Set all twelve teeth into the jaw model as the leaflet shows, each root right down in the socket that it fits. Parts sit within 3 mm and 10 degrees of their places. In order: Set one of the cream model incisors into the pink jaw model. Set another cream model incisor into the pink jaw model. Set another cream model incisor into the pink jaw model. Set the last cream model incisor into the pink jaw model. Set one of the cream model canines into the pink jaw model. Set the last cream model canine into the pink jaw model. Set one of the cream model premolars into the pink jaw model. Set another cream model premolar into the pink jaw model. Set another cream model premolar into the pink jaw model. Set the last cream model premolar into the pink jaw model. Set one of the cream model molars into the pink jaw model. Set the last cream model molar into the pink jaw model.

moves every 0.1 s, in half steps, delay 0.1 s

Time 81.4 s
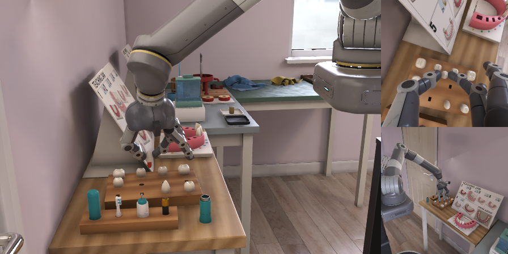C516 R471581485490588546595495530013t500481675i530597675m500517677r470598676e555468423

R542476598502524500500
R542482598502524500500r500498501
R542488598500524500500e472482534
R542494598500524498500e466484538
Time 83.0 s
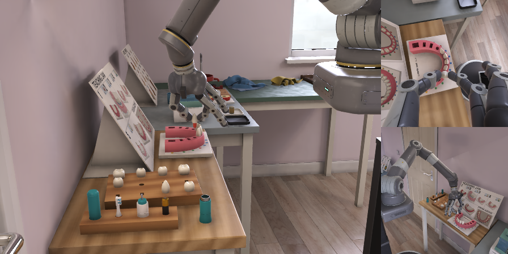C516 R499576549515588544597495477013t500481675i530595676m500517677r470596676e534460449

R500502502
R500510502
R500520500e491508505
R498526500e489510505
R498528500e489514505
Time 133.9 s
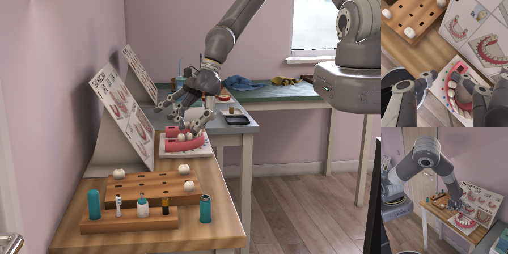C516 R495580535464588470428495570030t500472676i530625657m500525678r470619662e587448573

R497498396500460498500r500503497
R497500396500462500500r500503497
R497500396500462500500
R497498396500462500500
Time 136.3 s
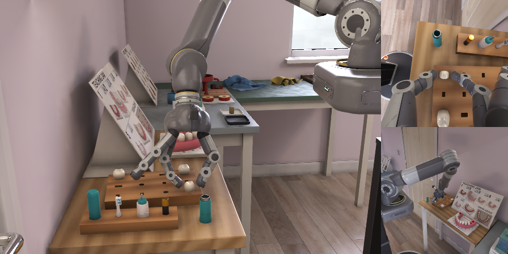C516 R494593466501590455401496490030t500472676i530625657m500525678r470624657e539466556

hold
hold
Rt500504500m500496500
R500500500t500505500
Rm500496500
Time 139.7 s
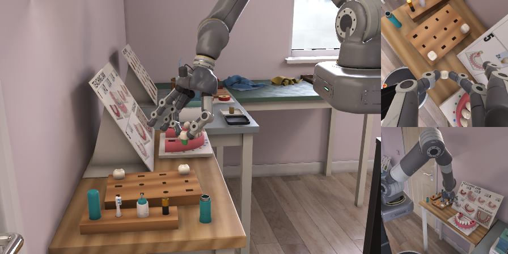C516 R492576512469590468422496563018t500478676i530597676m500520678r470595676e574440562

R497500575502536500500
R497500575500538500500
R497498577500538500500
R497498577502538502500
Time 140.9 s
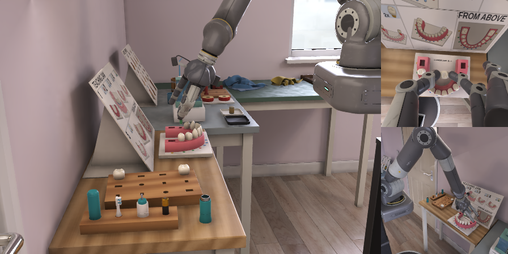C516 R490576564456590502498496600018t500478676i530597676m500520678r470595676e574432551

R497498557502530500500
R497498541502520500500
R499500524502512500500
R499500510502506500500
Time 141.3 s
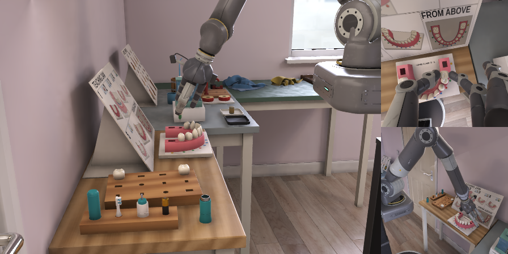C516 R489576577458590512520496598018t500478676i530597676m500520678r470595676e570431548

hold
hold
hold
R500512500
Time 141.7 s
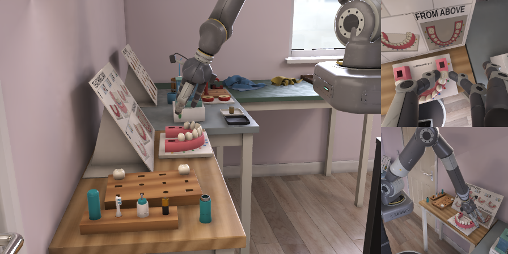C516 R489576578458590514522495597018t500478676i530597676m500520678r470595676e568431547

R502522500500502500500
R500528500
R500528498
R500524498
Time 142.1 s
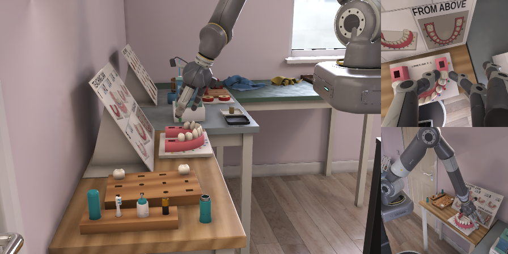C516 R489580578458590514523495597018t500478676i530597676m500520678r470595676e565433548

R502518500
R500514500
R500512500
R500512500
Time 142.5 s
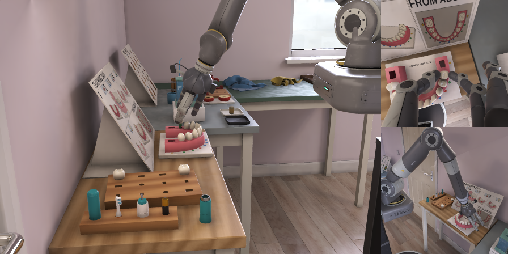C516 R489584578458590514523496597018t500478676i530597676m500520678r470595676e563436549

R502512500
R502512500
R500514500
R500512500
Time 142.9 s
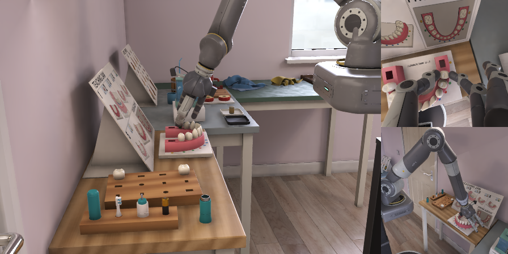C516 R489587578458590514523495597018t500478676i530597676m500520678r470595676e561438550

R500508500
hold
hold
Rt500503499m500495498
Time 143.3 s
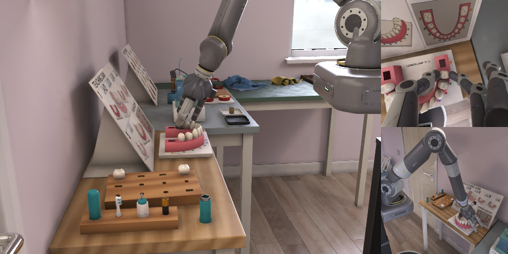C516 R489588578458590514523495597018t500478676i530597676m500519678r470595676e560439551

Rt500500501m500499500
Rt500498500m500502500
Rt500497500m500503500
Rt500496500m500504500
Rt500492500i500508496m500507500r500508496
Ri500516491r500517491
Rt500496500i500521487r500517490
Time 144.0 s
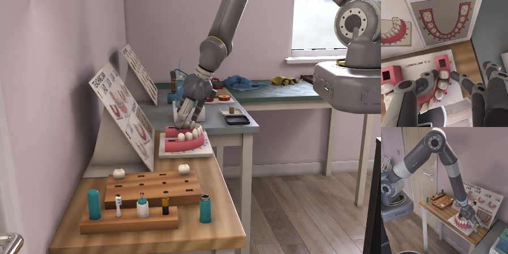C516 R489589578458590514523495597028t500474676i530598675m500524678r470597676e560439551

Ri500518487r500516489
Ri500510492r500512491
Ri500507494r500511491
R500498500i500505496
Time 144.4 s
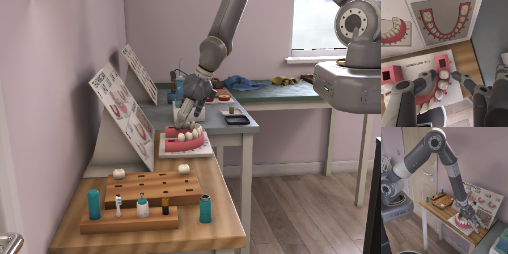C516 R489589578458590514523495597035t500470676i530620661m500528678r470617663e560439551

R500492500
R500484500r500502498
R501476492
R502472482500502500500i500501499
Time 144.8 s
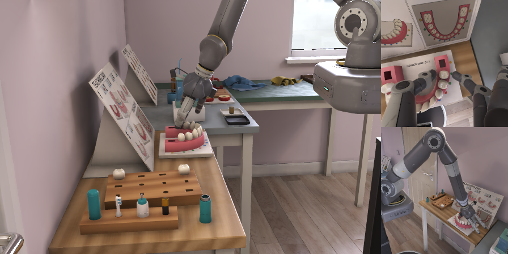C516 R489587578458590514523495597035t500470676i530624658m500528678r470624657e561438550

R505474461500508500500
R508476437500514500500
R509482422500516500500i500502498
R505488425500516500500e464476402
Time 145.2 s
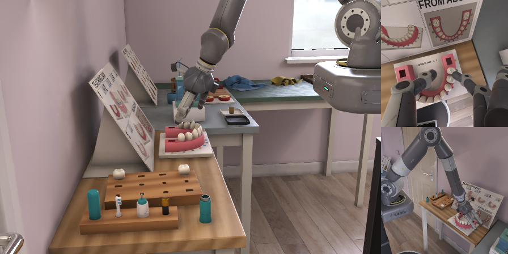C516 R490581570459590516529496596035t500470676i530623658m500528678r470624657e560431540

R504494431500514498500e466482401
R502496431502514498500e471488409
R498496434502514500500e475492414
R498498438500514500500
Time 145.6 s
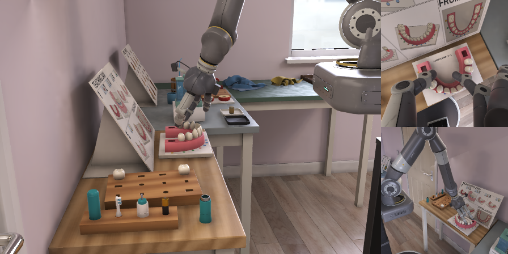C516 R491580554461590521539496592035t500470676i530623659m500528678r470624657e553427520

R497500440500514500500
R495500440502514500500
R491502441502514498500
R489502441500516498500
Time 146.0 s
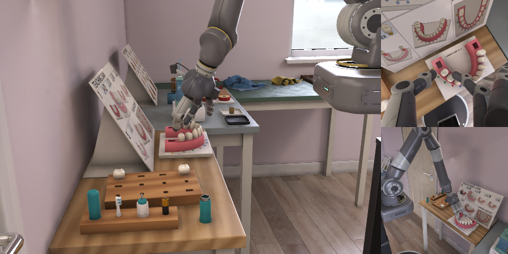C516 R490579540463589525549496587035t500470676i530623659m500528678r470624657e549427502

R489502443500516500500
R487502443500514500500
R483500444502514500500
R481500446502514500500
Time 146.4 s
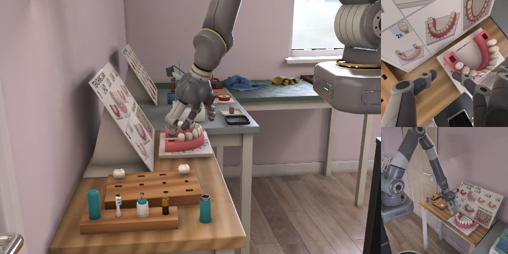C516 R488579528467590529559496581035t500470676i530623659m500528678r470624657e548429483

R479500444500516500500
R470500439500518500500e509542390
R464500434502520500500e513552390
R455502429502522500500e515562389
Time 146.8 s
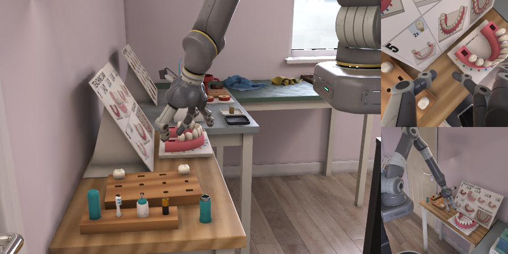C516 R483579515471590532569496572035t500470676i530623659m500528678r470624657e549436460

R442502424500526500500
R428502420500528500500
R418504423502530500500
R415510432500528500500
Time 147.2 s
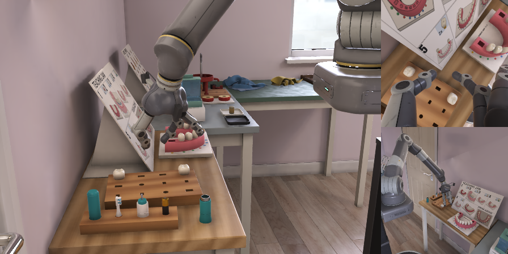C516 R471579499478590538582496557035t500470676i530623659m500528678r470624657e551452437

R421518445500524500500
R433522462500520500500
R453518476498512500500
R472510487498506502500
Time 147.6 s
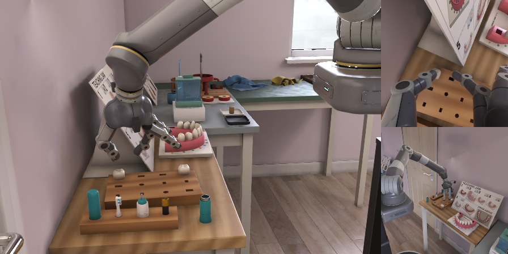C516 R454583486486589542592495540035t500470676i530623659m500528678r470624657e545473428

R490502497
R498500500
hold
R500500500500500500500
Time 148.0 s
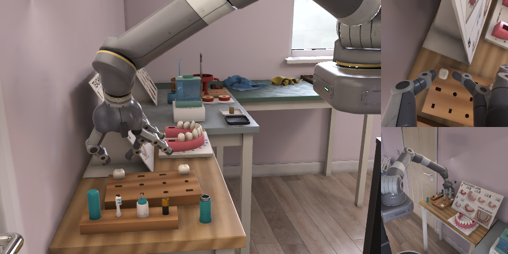C516 R450584484487590542593496537035t500470676i530623659m500528678r470624657e543476429

hold
hold
R500512500
R500524500
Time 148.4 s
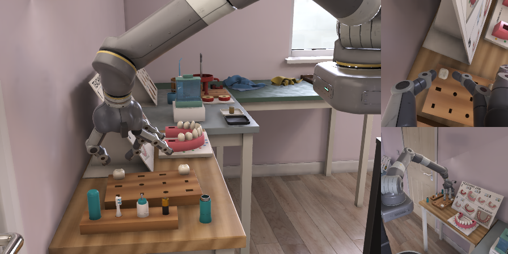C516 R450584484487590542593496537035t500470676i530623659m500528678r470624657e543476429

R500530500
R500530500
R500524502
R500520502
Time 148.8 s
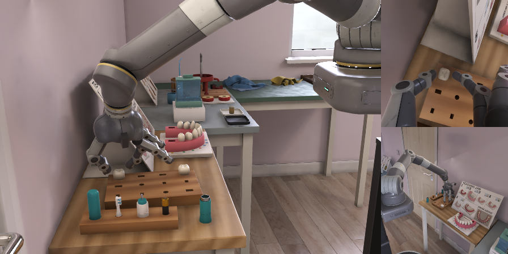C516 R450591484487590542593496537035t500470676i530623659m500528678r470624657e541480428

R500514500
R500508500
R500504500
hold
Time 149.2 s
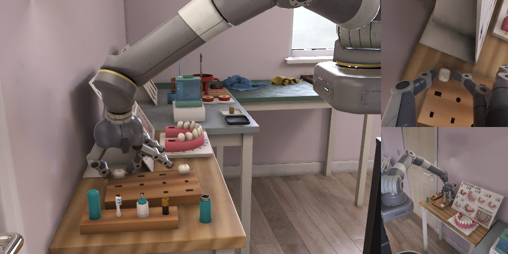C516 R450593485487590542593496537035t500470676i530623659m500528678r470624657e540482428

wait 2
Rt500506500i500502498m500495500
hold
Rt500506500m500495500
Rt500501500m500495500
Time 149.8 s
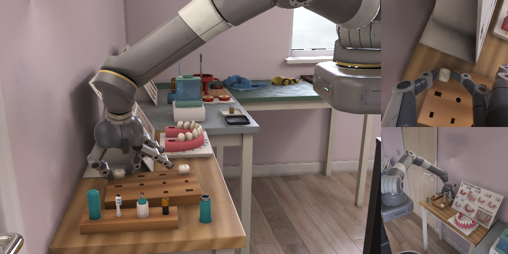C516 R450594484487590542593496537029t500473676i530622659m500525678r470624657e540482428

Rm500495500
R502500500t500505498i500502498m500496498r500499501
Rt500508497i500499501m500493497r500495504
Rt500509497i500494505m500493497r500493506
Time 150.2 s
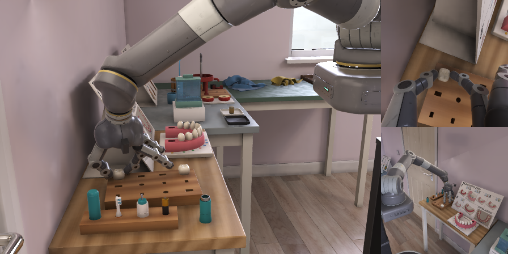C516 R450593484487590542593496537026t500473677i530622660m500522678r470624657e540482428

Ri500491507r500492506
Ri500491507r500492506
Ri500493505r500492506
Ri500494504r500492505
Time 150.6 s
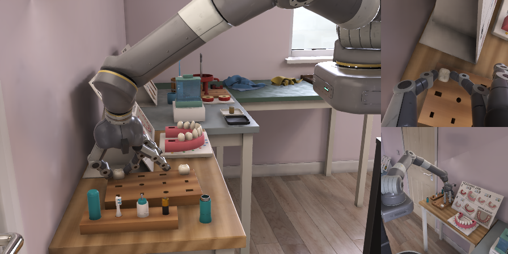C516 R450594484487590542593496537025t500474676i530614666m500522678r470616664e540482428

R502496500r500492505
R502492500i500496503r500492505
R500486500i500495503m500493498r500492505
R500480500i500497502r500492504
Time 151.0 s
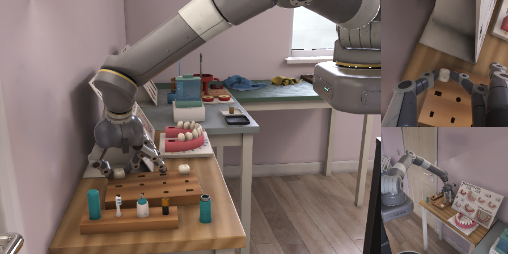C516 R450593484487590542593496537024t500475676i530608670m500522678r470606670e541482428

R502472502500498500500t500504499i500502499m500494498r500493504
R508466503500494500500t500503500i500504497m500496499r500501500
R521462506500488500500i500506496r500506497
R533462510500478498500t500503499i500506496r500508495
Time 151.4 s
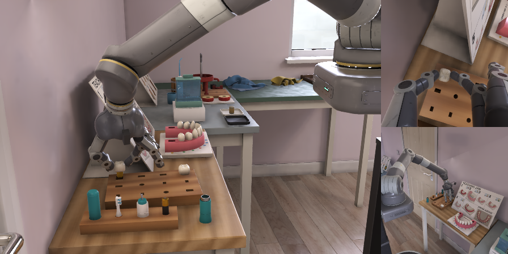C516 R451587484486590542592496539024t500475676i530607671m500523678r470599674e543477428

R544464513500470498500i500503497r500507496
R551468520500466500500i500503497m500494498
R551476524500464500500t500504499i500501499m500493498r500501500
R548480530500464500500t500505499i500495503r500497502
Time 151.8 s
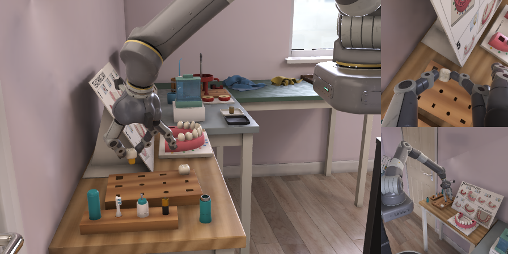C516 R460580487478590538581496558025t500475676i530611667m500523678r470608669e550461431

R545486535500464500500t500505498i500492505m500492497r500495503
R543492539500464498500t500506498i500492505m500491497r500494503
R540496544500464498500i500492505r500494503
R534498544500466500500i500492504r500494503
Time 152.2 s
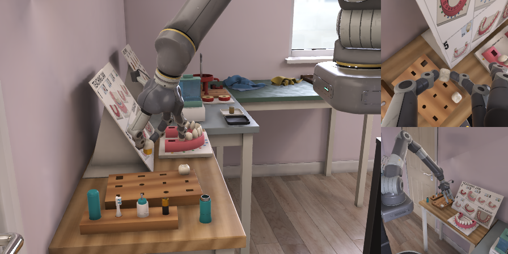C516 R469576494468590530562496579024t500476676i530606671m500523678r470604672e553442445

R527498543500468500500r500494503
R523498540498474498500
R518500536498478498500i500496502r500496502
R516500534500478500500
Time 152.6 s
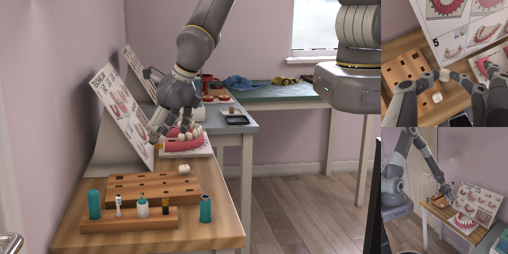C516 R476576503462590522541495591024t500476676i530598675m500523678r470597675e551431469

R514498535500478500500
R513498537498480500500
R511500537498482500500
R511500537498480498500
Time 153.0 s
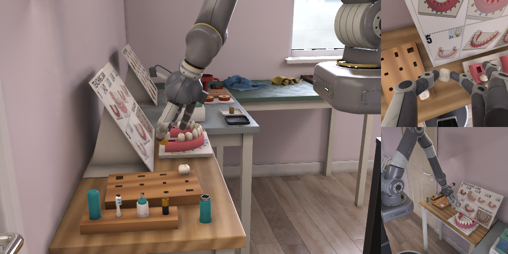C516 R479576511459590515525495597024t500476676i530595676m500523678r470595676e551426488

R509500537498480498500
R509498539498482500500
R509498539498482500500
R507500539500480500500
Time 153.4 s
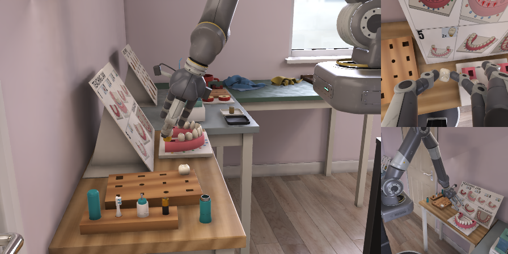C516 R481576519457590509511496599024t500476676i530595677m500523678r470595676e552425505

R505500542500480500500
R505500542498480500500
R505500544498482500500
R504500546498482500500
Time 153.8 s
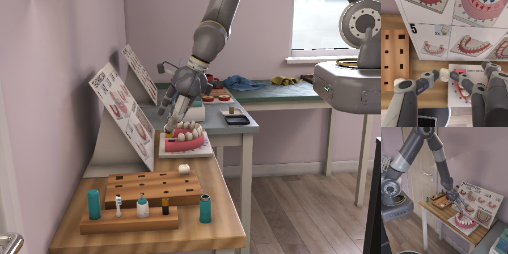C516 R482576528456590502496495600024t500476676i530595677m500523678r470595676e557426522

R502502546498480500500
R502502548498480500500
R502500546500482500500
R500500536500486500500
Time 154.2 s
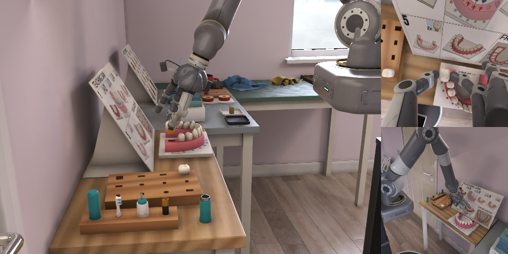C516 R483576538457590495481496598024t500476676i530595677m500523678r470595676e564429540

R500500520498492500500
R499500510
R500500502t500503499i500502499m500493498r500502499
R502500498500500500500t500502499i500507497m500495498r500507497
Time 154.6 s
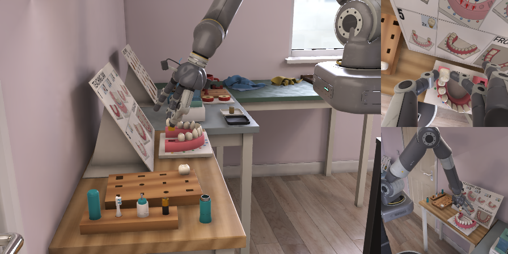C516 R483576543457590492474496597024t500476676i530595677m500523678r470595676e569433549

Ri500510495r500510495
Ri500510494r500510494
Ri500508495m500496499r500508495
R500510500
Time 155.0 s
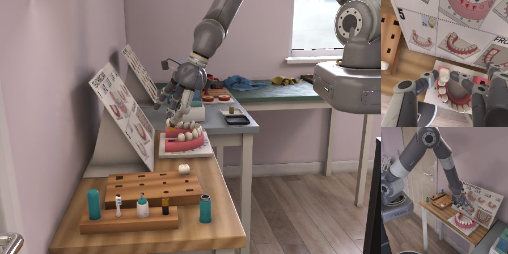C516 R483576543457590492474496597025t500475676i530603672m500523678r470604672e569433549

R500520500500502500500i500504498r500504498
R498526500
R498528500
R500524500
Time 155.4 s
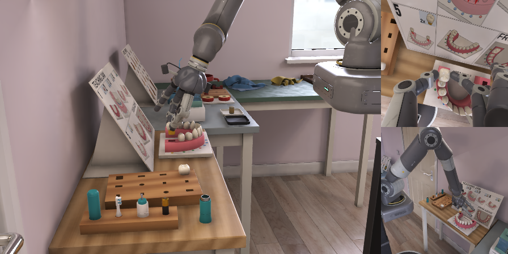C516 R483580543457590492475496597025t500475676i530610668m500523678r470610668e566434550

R502518500
R502514500
R500512500
R498512500
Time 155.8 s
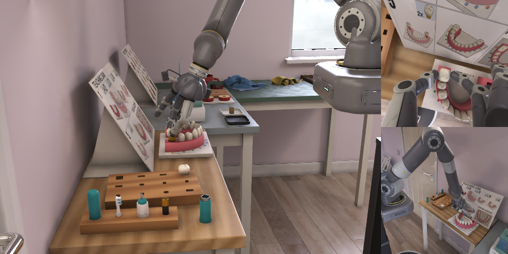C516 R483584543457590492475496597025t500475676i530610668m500523678r470610668e562437550

R500512500
R500512500
R500512500
R500510500
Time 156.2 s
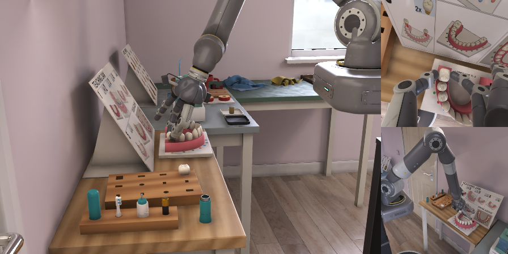C516 R483587543457590492475496597025t500475676i530610668m500523678r470610668e560438551

R500508500
hold
hold
Rt500502500
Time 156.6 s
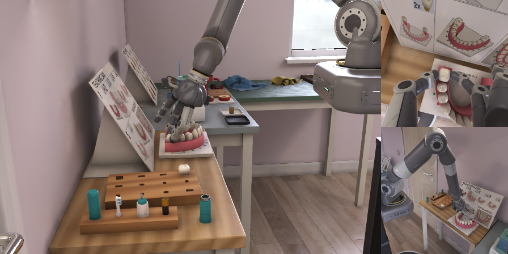C516 R483589543457590492475496597025t500475676i530610668m500523678r470610668e559439551

Rt500501500m500498500
Rt500499500m500501500
Rt500498500m500502500
Rt500497500m500504500
R500502500t500496500m500504500
hold
Ri500506496r500506496
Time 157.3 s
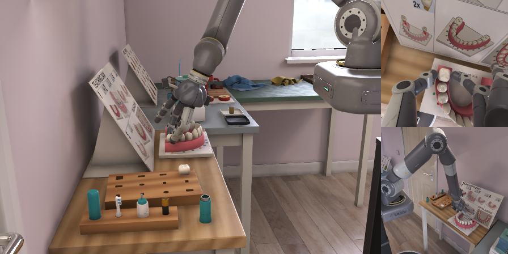C516 R483589543457590492475496597032t500471676i530610668m500527678r470610668e559440551

Ri500510492r500510493
R500498500t500499500i500511491r500511491
R500496500i500509493r500508493
R500490500i500506495r500505496
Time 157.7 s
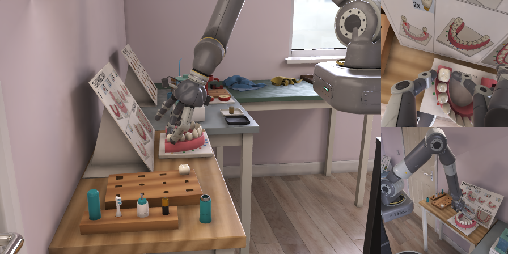C516 R483589543457590492475496597035t500470676i530620661m500528678r470619662e559440551

R500482500
R502474496500504500500
R503470490500508500500i500504496r500502498
R504472479500516500500i500505496
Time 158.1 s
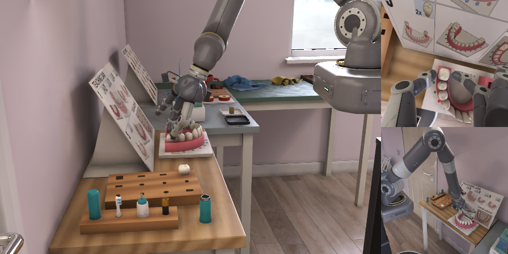C516 R483584543457590494477496597035t500469676i530620661m500528678r470624658e561437549

R505478471500524500500r500501499
R504486467500528500500
R504490465500530500500i500501499
R506494467502530500500
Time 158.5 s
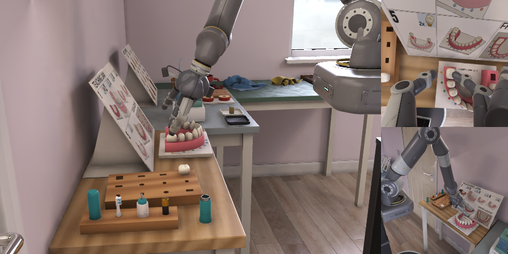C516 R484580537456590501495497600035t500469676i530625657m500528678r470624657e558430536

R506496469502528500500
R504498469502526500500
R506500469502528498500
R504500469502528500500
